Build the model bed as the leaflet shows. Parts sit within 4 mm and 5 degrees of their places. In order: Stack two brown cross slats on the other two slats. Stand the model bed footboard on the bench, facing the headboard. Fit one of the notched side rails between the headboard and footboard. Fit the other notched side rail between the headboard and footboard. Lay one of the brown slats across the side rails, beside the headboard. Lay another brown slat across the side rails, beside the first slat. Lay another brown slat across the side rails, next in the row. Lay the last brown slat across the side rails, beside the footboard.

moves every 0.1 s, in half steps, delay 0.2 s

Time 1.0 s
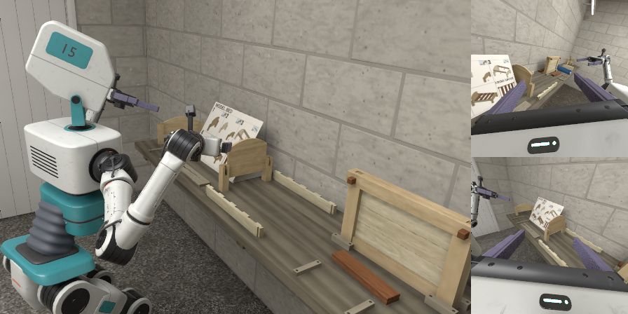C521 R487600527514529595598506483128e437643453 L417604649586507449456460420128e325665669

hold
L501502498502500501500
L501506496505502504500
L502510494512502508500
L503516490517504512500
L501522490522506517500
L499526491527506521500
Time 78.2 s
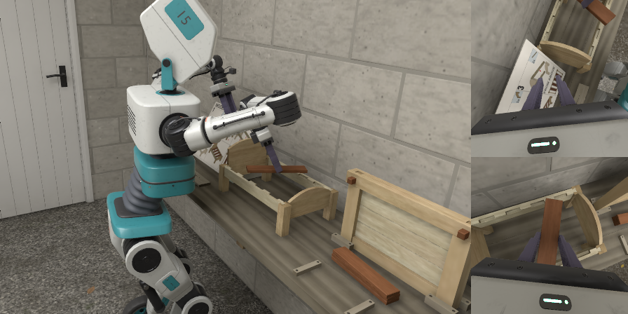C521 R550644589544590503509499400047e541569516 L507622667537591480452500412033e421587715

R460516598502466500500e500510574
R459516594502466500500e498514568
R462516578500470500500e495512558
R470516564500474500500e495512546
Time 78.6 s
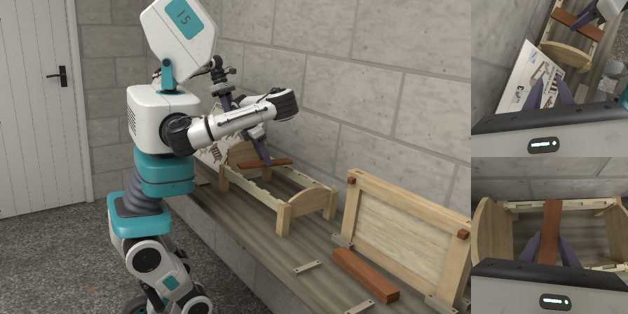C521 R540648614541590516538499408047e542570534 L507622667537591480452501412033e421587715

R478514543502482502500e498512528
R485510525502490502500
R495504510
R498502502500498500500
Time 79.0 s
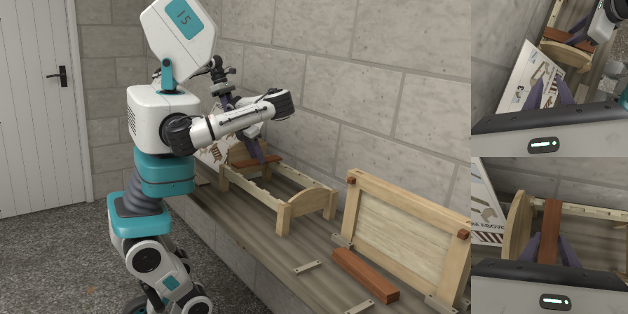C521 R534652626537590523553499415047e540573545 L508622667537591480452501412033e421587715

hold
hold
hold
hold
hold
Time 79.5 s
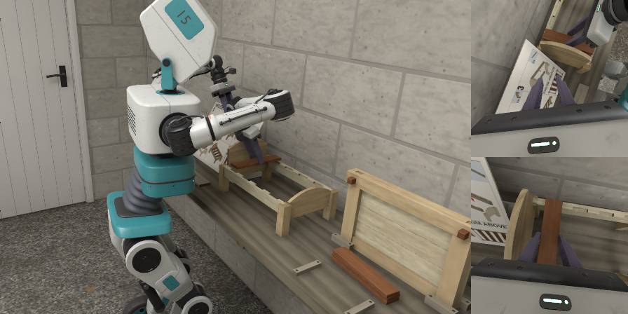C521 R533652627537590524554500416047e541573546 L507622667537591480452501412033e421587715

R500506500
R500514500
R500516500
R500514500
R500514500
R500512500
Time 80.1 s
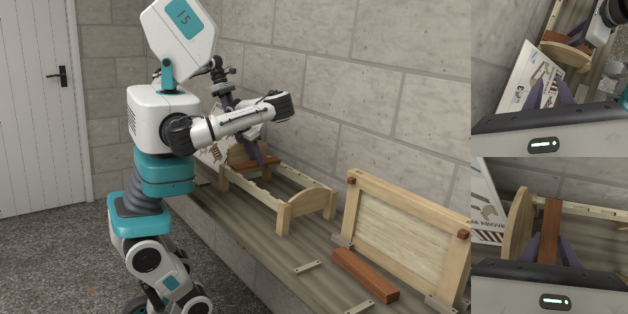C521 R533654627537590523554500416047e541575546 L507622667537591480452501412033e421587715

R500508500
R500506500
hold
hold
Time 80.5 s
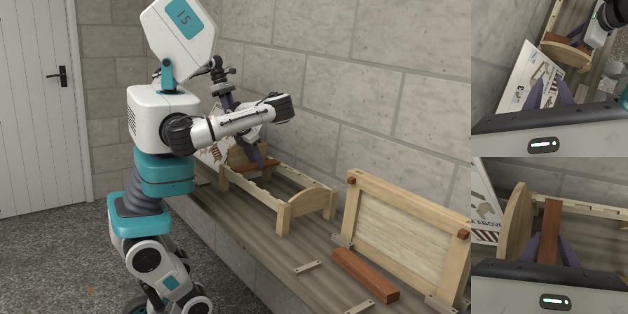C521 R533657627537590523554500416047e541576547 L507622667537591480452501412033e421587715

R500500500
hold
R500500500498500500515
hold
hold
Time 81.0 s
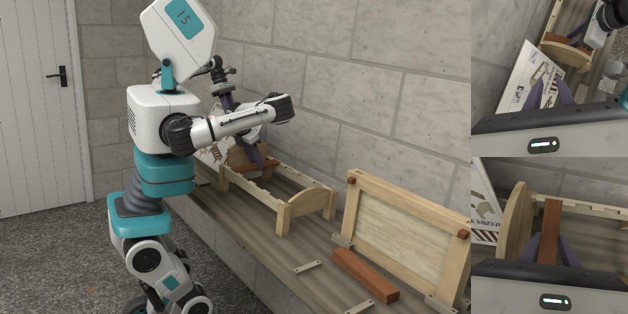C521 R533657627537590524554500416047e541576547 L507622667537591480452501412033e421587715

hold
hold
hold
hold
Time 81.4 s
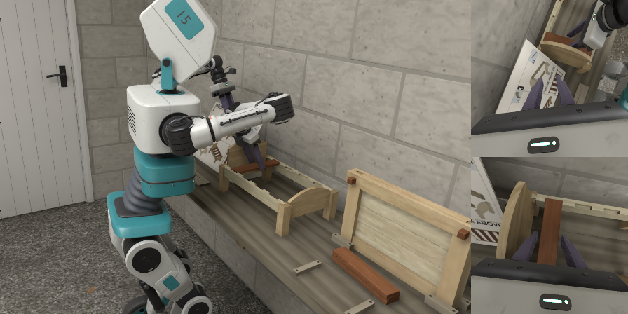C521 R533657627537590523554499416062e541576547 L507622667537591480452501412033e421587715

hold
R498488498
R496472496
R492452494
R488434493500502500512
R483416489
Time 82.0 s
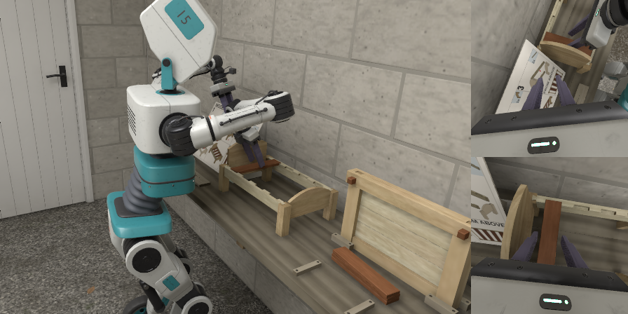C521 R533653626537590523554499416062e541575546 L507622667537591480452501412033e421587715

R485408487e483446479
R501416480500506500500
R518430471502512500500
R542450462504518500500
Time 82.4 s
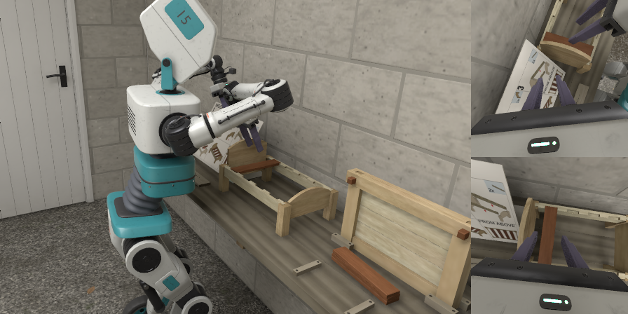C521 R530635624538590523553499415073e538565543 L507622667537591480452501412033e421587715

R561468452504524500500
R575482444506528500500
R582492435506530498500
R580498429504532498500
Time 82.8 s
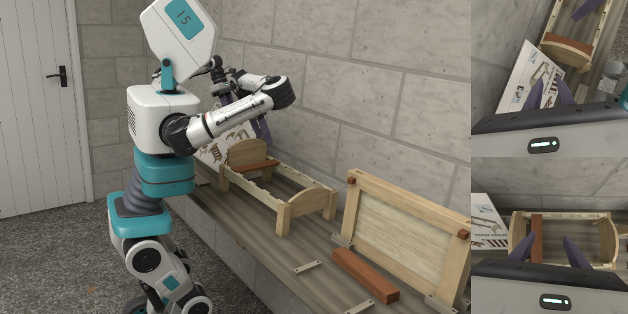C521 R540625614541589520539502408074e538561532 L507622667537591480452501412033e421587715

R576500426504532500500
R572502422504532500500
R567504418504532500500e492510438
R561504414502532500500
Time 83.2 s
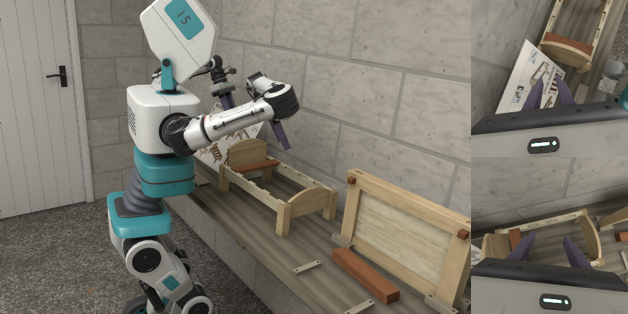C521 R558624598545588513516506402074e539564517 L507622667537591480452501412033e421587715

R557506411502532500500
R553512407502534500500
R547514405500532500500
R539514404500532500500e481516445
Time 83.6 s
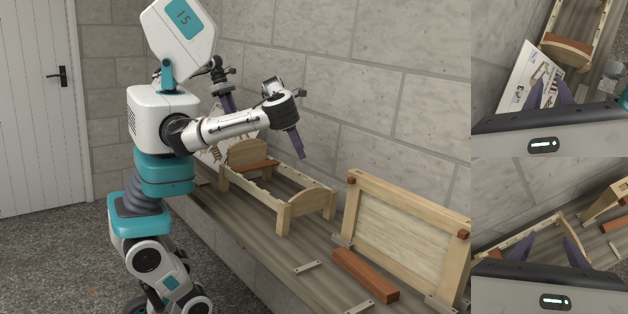C521 R569625582547588505495508400074e537568503 L507622667537591480452501412033e421587715

R534516402500532500500e479516445
R528518400500532502500e479522449
R524522396500532502500e475524447 L500500500
R518522397498532502500
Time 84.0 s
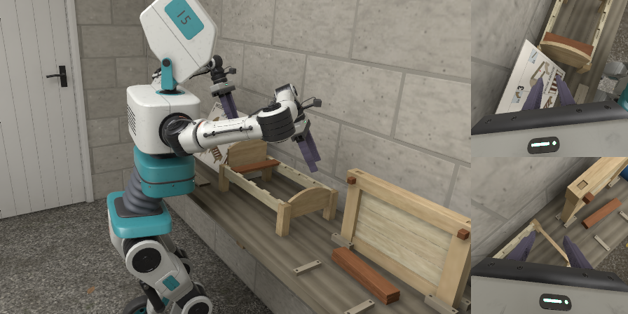C521 R579629557546589493468509406074e533572490 L507622667537591480452501412033e421587715

R510520397498532502500
R504524396498532502500
R498526396498530502500
R492524396496530502500
